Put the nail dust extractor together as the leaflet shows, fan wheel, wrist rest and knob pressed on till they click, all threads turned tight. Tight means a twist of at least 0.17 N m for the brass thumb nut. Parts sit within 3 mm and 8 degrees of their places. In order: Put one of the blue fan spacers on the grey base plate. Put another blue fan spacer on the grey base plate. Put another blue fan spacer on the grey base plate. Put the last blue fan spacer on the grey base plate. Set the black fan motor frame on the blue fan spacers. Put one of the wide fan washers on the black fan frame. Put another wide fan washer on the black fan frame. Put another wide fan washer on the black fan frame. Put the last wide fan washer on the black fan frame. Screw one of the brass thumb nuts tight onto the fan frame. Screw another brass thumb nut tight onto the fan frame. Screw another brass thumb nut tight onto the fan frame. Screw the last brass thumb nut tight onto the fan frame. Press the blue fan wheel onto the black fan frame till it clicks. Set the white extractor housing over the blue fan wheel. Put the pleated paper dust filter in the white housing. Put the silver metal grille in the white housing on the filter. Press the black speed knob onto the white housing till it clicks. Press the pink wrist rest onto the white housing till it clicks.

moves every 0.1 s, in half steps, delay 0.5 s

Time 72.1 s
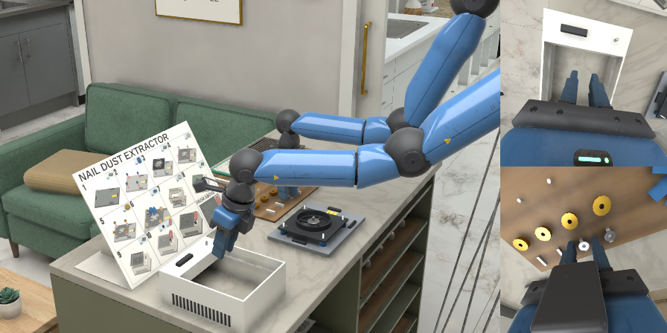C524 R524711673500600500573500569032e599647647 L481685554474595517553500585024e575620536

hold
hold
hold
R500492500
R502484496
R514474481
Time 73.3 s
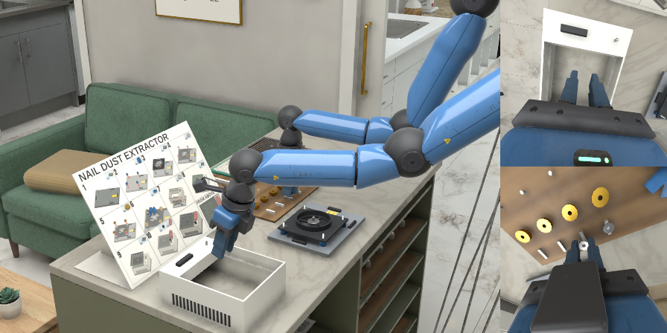C524 R527706668500600500573500569018e604648645 L481686554474595517553500585024e575620536

R560482423
R560482423
R558484425498498500500
R547486438
R536490453
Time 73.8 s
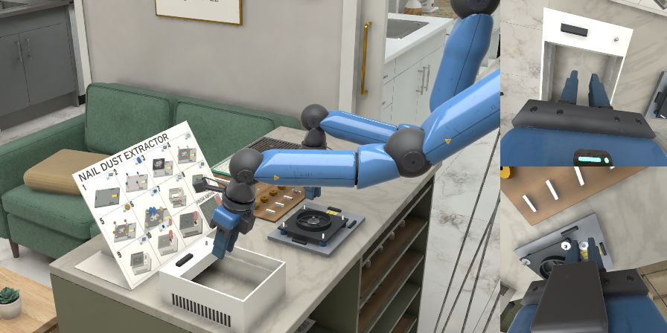C524 R543700648500600500572500570018e622653637 L481685554474595517553500585024e575619536

R522494472
R509498487
hold
hold
hold
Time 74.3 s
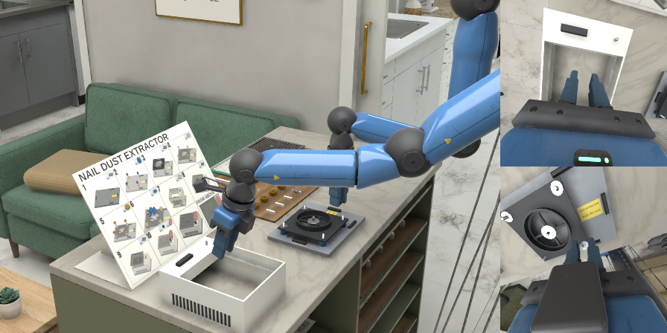C524 R557696629500600500571500571018e635653637 L481685554474595517553500585024e575619536

hold
hold
hold
hold
R500516500
R502532500
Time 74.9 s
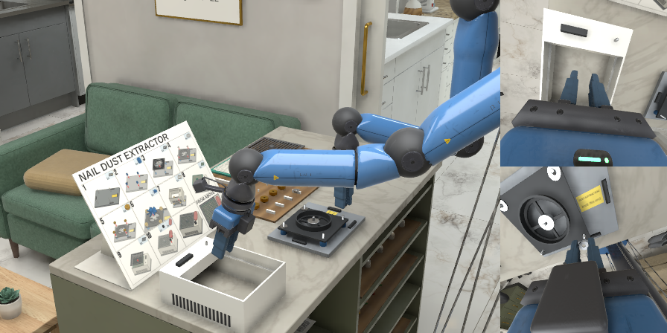C524 R558695628500600500571500571018e636653637 L481685554474595517553500585024e575620536

R502534502
R502530500
R500526500
R500520500
R500512500
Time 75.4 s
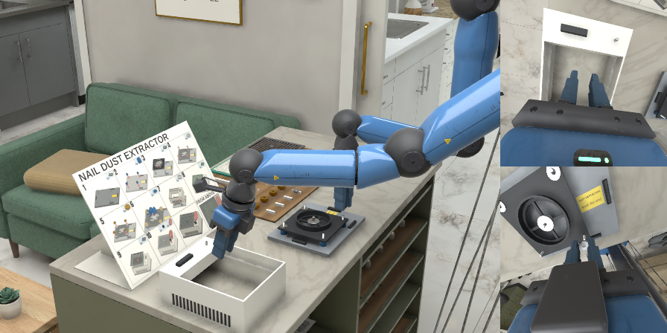C524 R558699628500600500571500571018e637653637 L481685554474595517553500585024e575620536

R500508500
R500504500
hold
hold
hold
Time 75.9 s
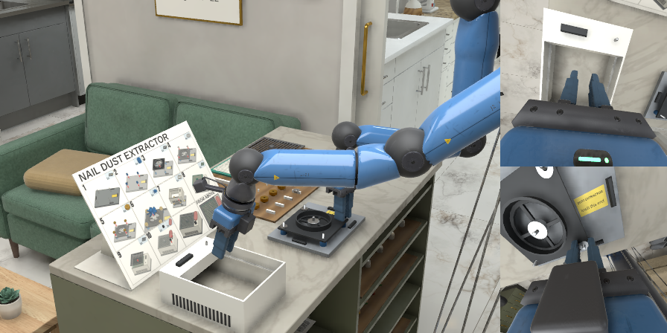C524 R558706628500600500571500571018e638653637 L481685554474595517553500585024e575620536

hold
hold
hold
R500500500500500500510
R500500500500500500509
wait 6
R502484500
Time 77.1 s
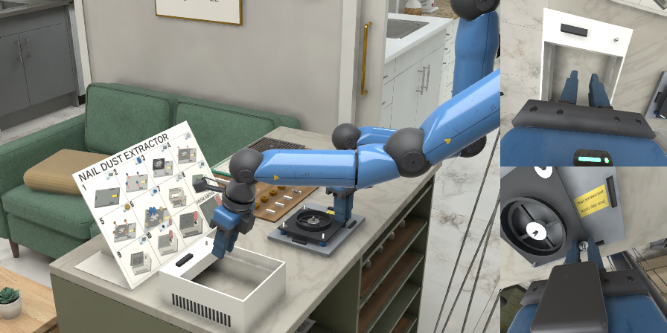C524 R558706628500600500571500571027e637653637 L481685554474595517553500585024e575620536

R498468504500500500505
R488468525500498500500
R474476550
R464492571500496498500
R455504586500494500500
R454510592502496500500
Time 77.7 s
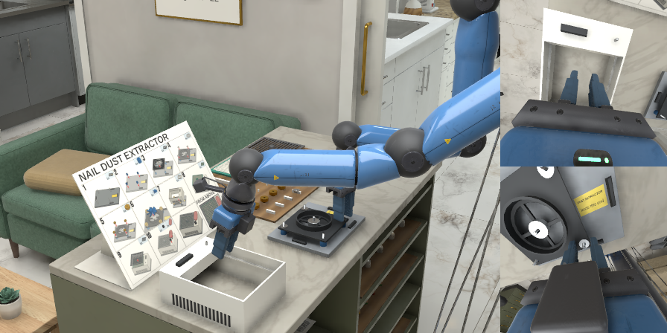C524 R558703628500600500571500571027e637653637 L481685554474595517553500585024e575620536

R454510592502496500500
R454508592502496500500
R454508592502496500500
R452508593502496502500
R454508590502494502500
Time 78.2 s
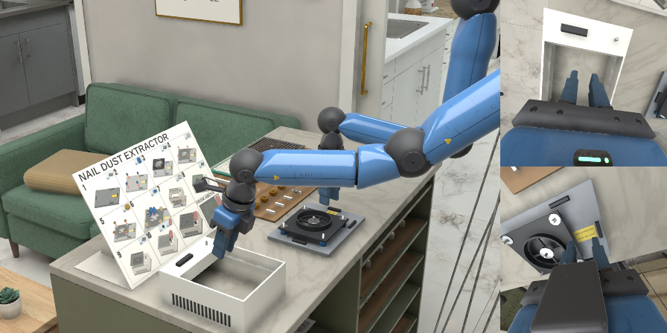C524 R548701648500600499568500573032e626653637 L481685554474595517553500585024e575620536

R462508576
R471506557500498500500
R483502536
R491498517
hold
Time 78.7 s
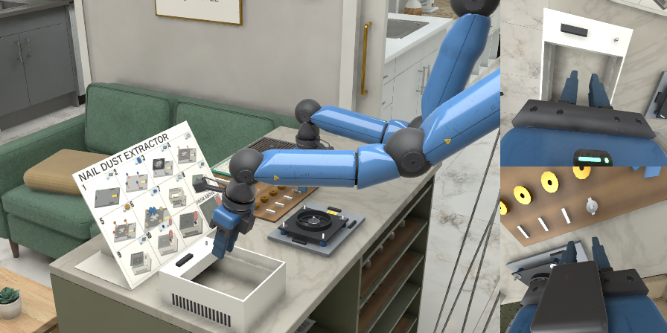C524 R535703674500600500565500576032e609650645 L481685554474595517553500585024e575620536

hold
hold
hold
hold
R502516500
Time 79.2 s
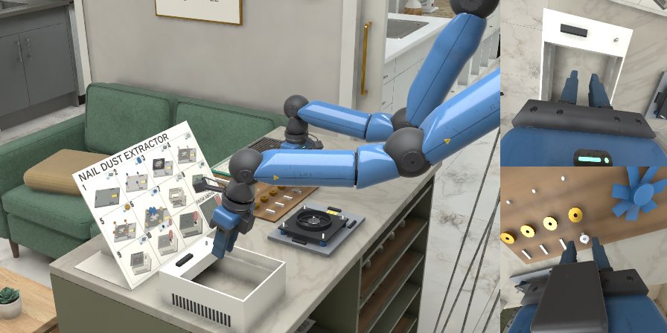C524 R530704683500600499564500577032e603647650 L481685554474595517553500585024e575620536

R504530500
R504530500
R502524500
R502514500
hold
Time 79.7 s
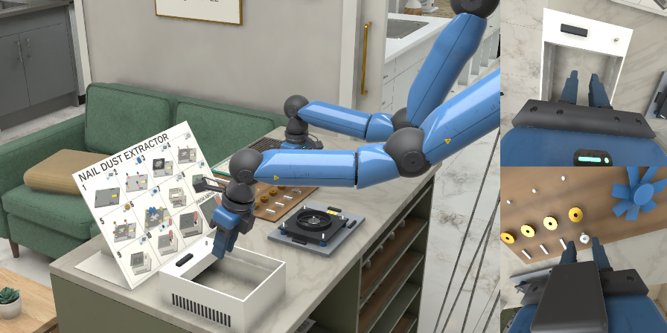C524 R530706683500600500564500577032e603647649 L481685554474595517553500585024e575620536

hold
R500498500500498500476
hold
hold
hold
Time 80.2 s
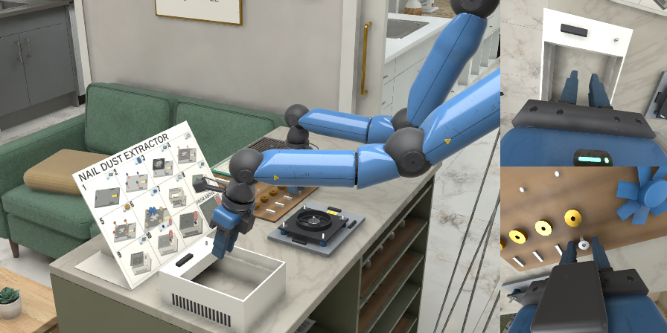C524 R531711683500600500564500577032e603648649 L481685554474595517553500585024e575620536

hold
hold
hold
hold
R500492500
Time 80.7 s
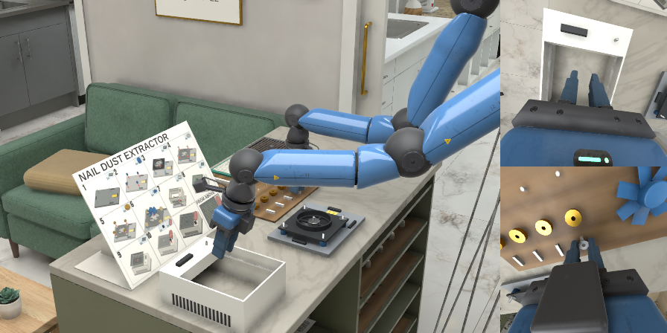C524 R531711683500600500563500577019e603648649 L481685554474595517553500585024e575620536

R500484496
R504474476
R510466451500498500500
R512468427500496500500
R514476408500496500500
R516480402500496500500
R514482402500496500500
R514484402498496500500
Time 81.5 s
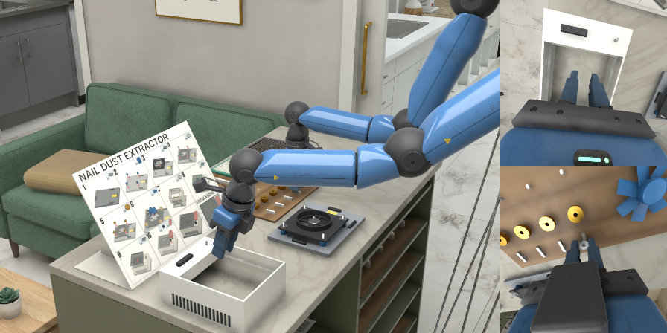C524 R531707679500600500563500577019e606649647 L481685554474595517553500585024e575620536

R514486402498496500500
R516488402498496498500
R515490400498496498500
R515492400498496500500
R513492400500496500500
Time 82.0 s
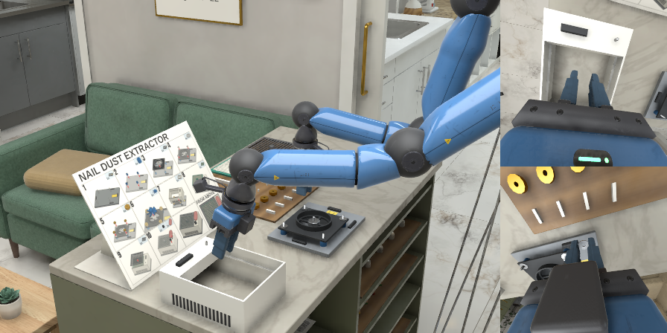C524 R535700654500600501560499580019e614651639 L481685554474595517553500585024e575620536

R513492400500496500500
R514492404498496500500
R511492421
R507494441498498500500
R505498465
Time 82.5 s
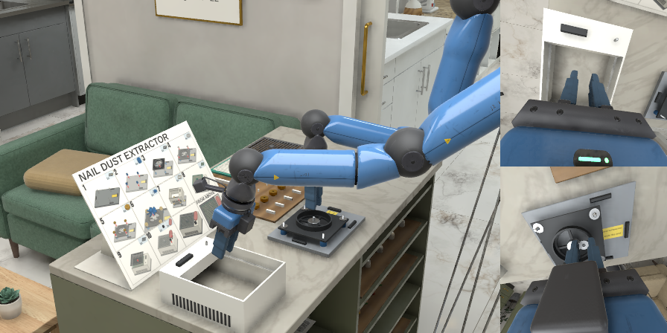C524 R539697626500600501557499582019e618652634 L481685554474595517553500585024e575620536

R503498484
hold
hold
hold
hold
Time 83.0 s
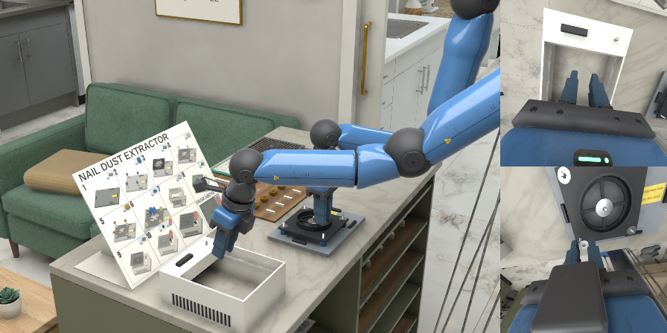C524 R542695605500600500555500584019e617652631 L481685554474595517553500585024e575620536

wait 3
R502516500
R502532498
R502536498
R502530500
R502524502
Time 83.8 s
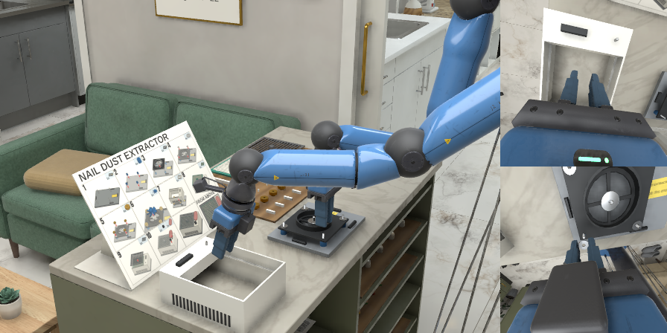C524 R543695603500600500555500584019e616652631 L481685554474595517553500585024e575620536

R500520500
R500516500
R500508500
hold
R500502500
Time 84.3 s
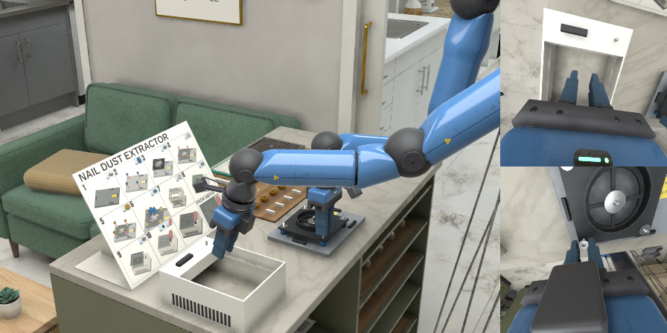C524 R543703603500600500555500584019e618652631 L481685554474595517553500585024e575620536

hold
hold
hold
hold
hold
R500500500500500500510
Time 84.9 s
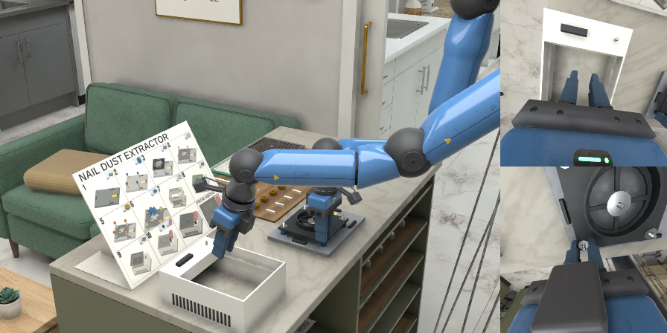C524 R543706603500600500555500584019e618652631 L481685554474595517553500585024e575620536

R500500500500500500508
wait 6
R502484500
R498466504500496500512
R482464522500482500500
R466470543500464500500
R451482562500454500500
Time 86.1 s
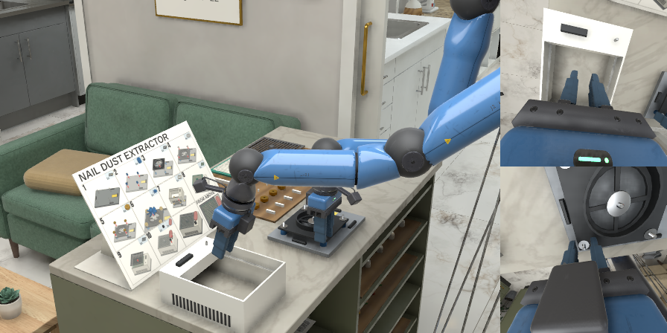C524 R543706603500600500555500584027e618652631 L481685554474595517553500585024e575620536

R442494573500452500500
R440502575500450500500
R440506575502448500500
R440510575502448500500
R440510575500450500500
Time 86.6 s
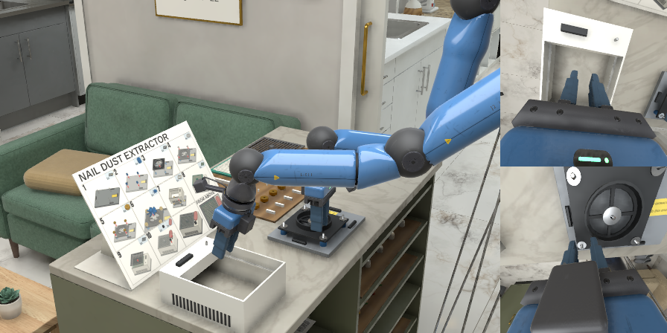C524 R538699610500600500537500593031e613651632 L481685554474595517553500585024e575620536

R440510575500450502500
R440510575502450502500
R440512575502450502500
R442512575500450502500
R450508567500456500500
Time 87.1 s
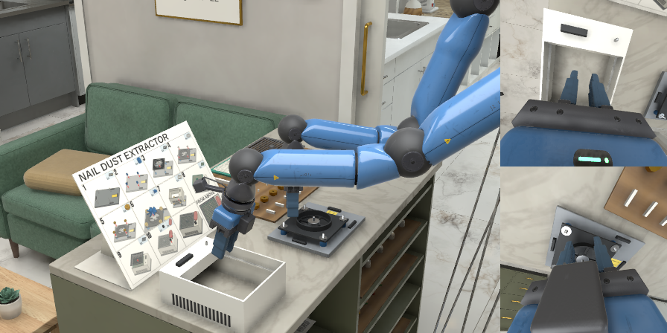C524 R521700631501600500490500599039e599647636 L481685554474595517553500585024e575620536

R458506552502464500500
R473504532502476502500
R487502515500488502500
hold
hold
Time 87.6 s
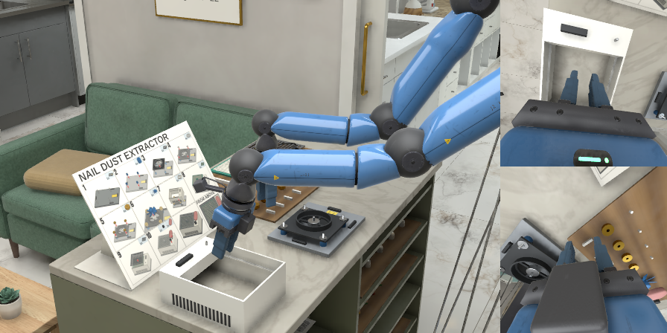C524 R504704652500600499445501584039e582638643 L481685554474595517553500585024e575620536

hold
hold
hold
R500516500
R502532500
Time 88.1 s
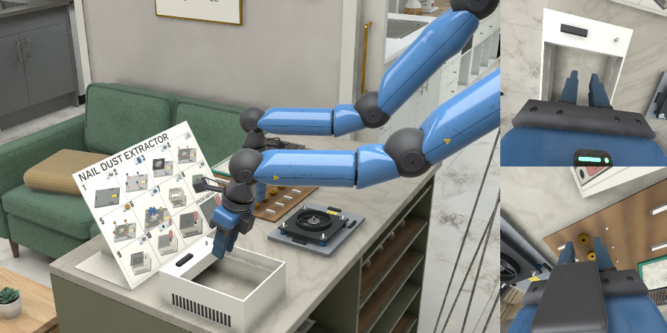C524 R499704658500600500433500574039e578635645 L481685554474595517553500585024e575620536

R502534498
R500526500
R500514500
hold
hold
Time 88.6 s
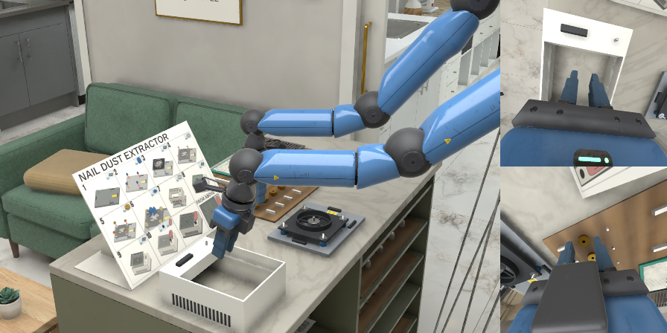C524 R499708658500600500433500574039e577635645 L481685554474595517553500585024e575620536

R502500500500500500473
hold
hold
hold
hold
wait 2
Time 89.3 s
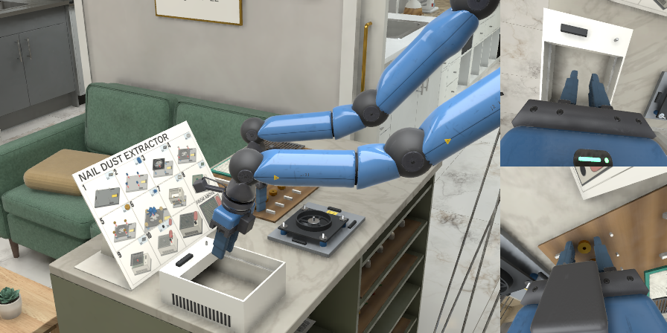C524 R500712658500600500433500574039e576634646 L481685554474595517553500585024e575620536

hold
R500488500
R502476498500494500500
R515468493500462500500
R531464487500428500500
R545470482500414500500
R552476477500410500500
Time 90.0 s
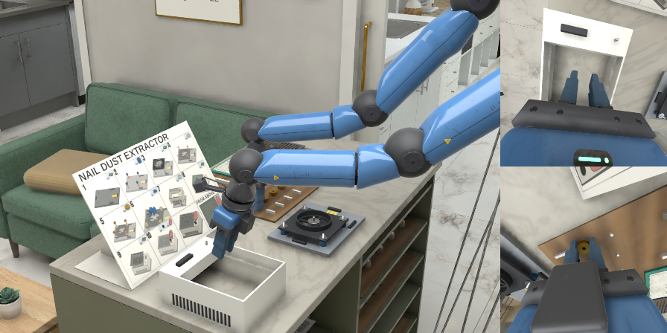C524 R500712658500600500433500574022e576634645 L481685554474595517553500585024e575620536

R554480475500410500500
R554480475500410498500
R554482477500410498500
R554482477500410500500
R554480475500410500500
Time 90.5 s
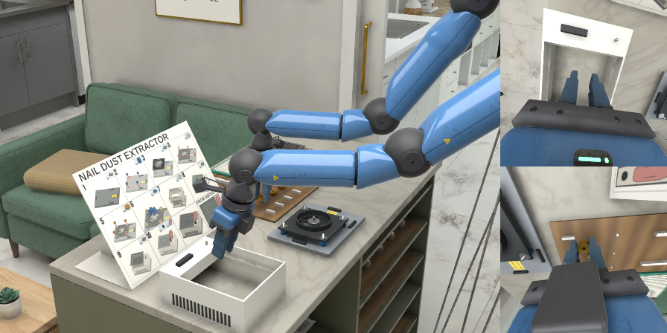C524 R507703655499600500404499528022e588642643 L481685554474595517553500585024e575620536

R554480475500410500500
R552482477500416498500
R545484482500426498500
R529490487500450500500
R513496493500474500500
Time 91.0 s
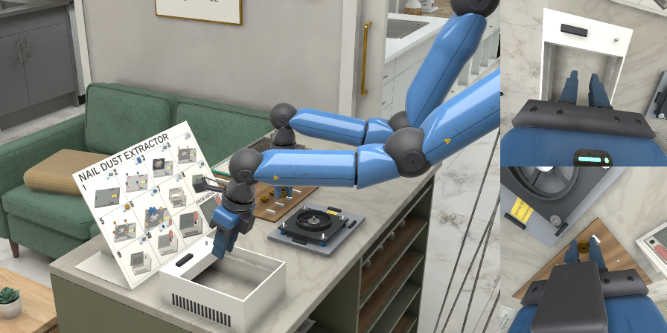C524 R522698648499600500417499445022e603648639 L481685554474595517553500585024e575620536

R506498497
R502498500500498500500
hold
R500500500
hold
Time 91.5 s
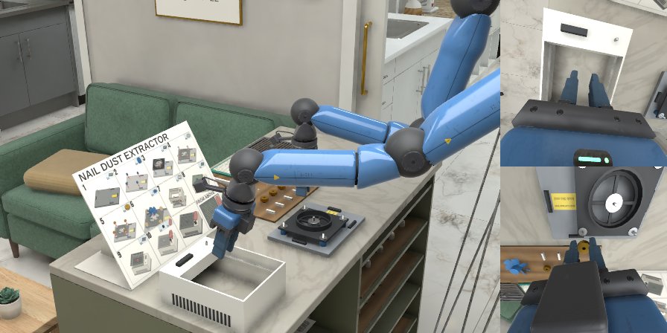C524 R533694643499600500467500406022e612651638 L481685554474595517553500585024e575620536

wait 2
R500516500
R502532502
R502534502
R502530500
R502526500
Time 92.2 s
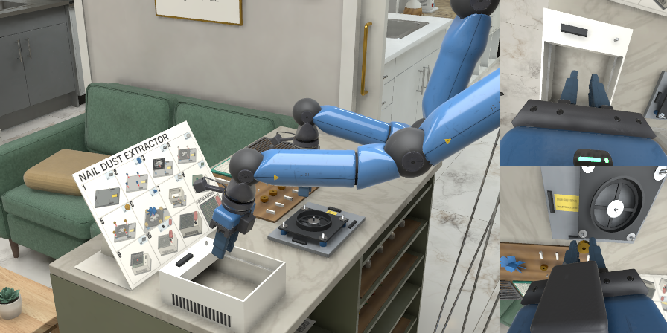C524 R534694643499600500469500405022e612651638 L481685554474595517553500585024e575620536

R502520500
R500510500
R500502500
hold
hold
